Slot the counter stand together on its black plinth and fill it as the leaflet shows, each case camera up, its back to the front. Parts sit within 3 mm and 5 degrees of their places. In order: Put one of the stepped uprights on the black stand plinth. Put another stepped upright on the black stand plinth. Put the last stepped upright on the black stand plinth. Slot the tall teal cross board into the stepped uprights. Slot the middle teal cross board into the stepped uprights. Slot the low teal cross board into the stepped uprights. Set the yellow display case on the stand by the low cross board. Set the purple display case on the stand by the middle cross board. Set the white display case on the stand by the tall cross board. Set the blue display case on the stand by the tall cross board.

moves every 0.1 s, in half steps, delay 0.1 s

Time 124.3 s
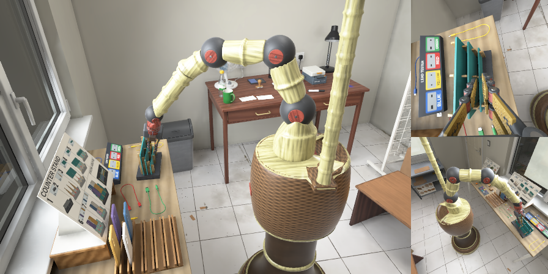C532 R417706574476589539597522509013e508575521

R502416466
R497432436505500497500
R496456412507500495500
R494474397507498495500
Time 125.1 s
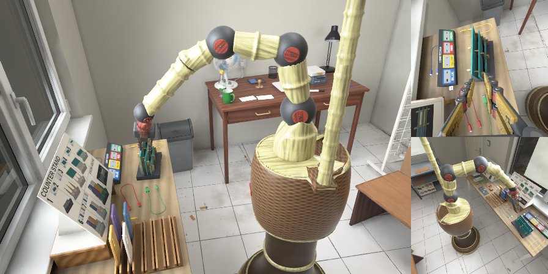C532 R415691539478586547598518513024e512566501

R497496396507498495500
R494496397507500497500
R494496397507500497500
R496498398507498497500
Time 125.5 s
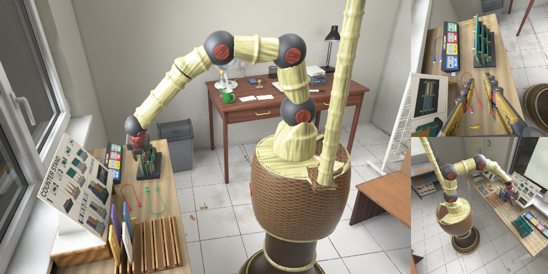C532 R414690517481583552598514514024e509568489

R496498400507498497500
R498498400507498497500
R494496399507498497500
R496498400507498497500
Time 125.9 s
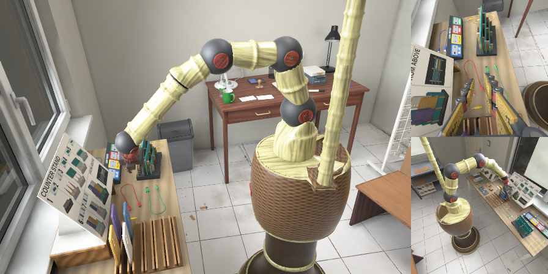C532 R412690494482581556598511516024e506571477

R496498400507498497500
R496498400507498497500
R496496400507498497500
R496496400507498497500
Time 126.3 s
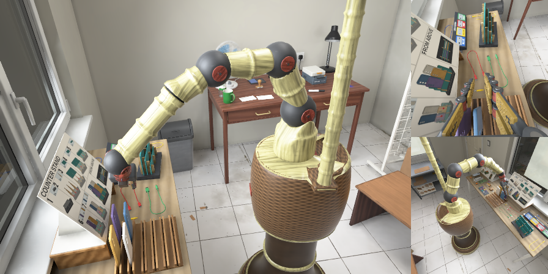C532 R411690472483578560598508518024e503577464

R496496400507498497500
R496496400507498497500
R494496399507498497500
R494498399507498497500
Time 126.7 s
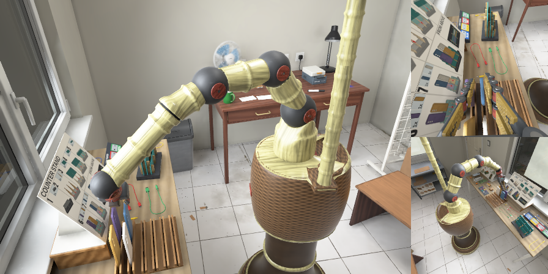C532 R409690449484575564598504519024e500586451

R496498400506498499500
R498496402506498499500
R497496406505498497500
R496498422505498497500
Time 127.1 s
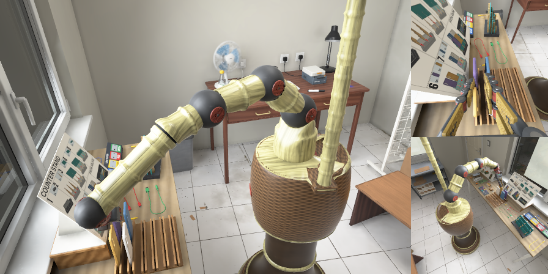C532 R408690427485572568598501520024e498599438

R496498442504498499500
R500496465
R503494482
R503494496
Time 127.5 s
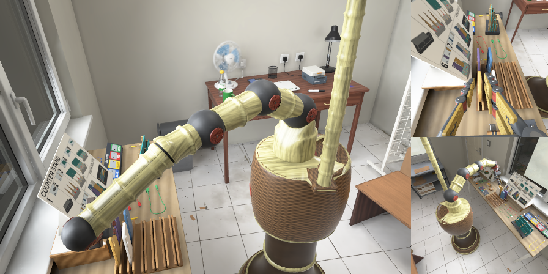C532 R407690418485571569598500521024e497607432

hold
hold
hold
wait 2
Re504552503
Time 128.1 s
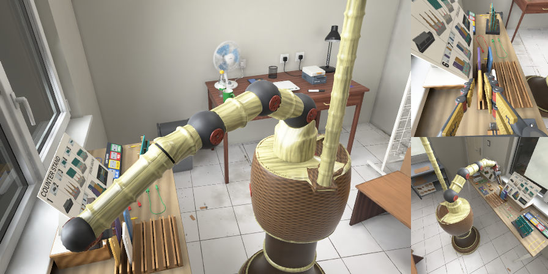C532 R407690417485571569598500521024e497607432

R505496507
hold
Re502544502
hold
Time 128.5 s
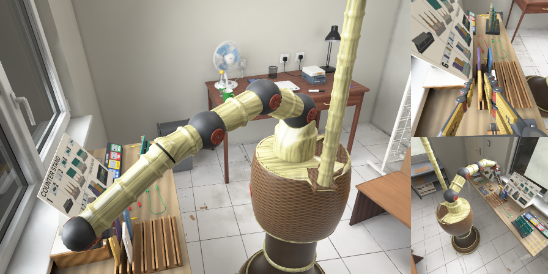C532 R407690418485571569598500521024e497609432

R503494505
R503498507
R502514513
R501532518
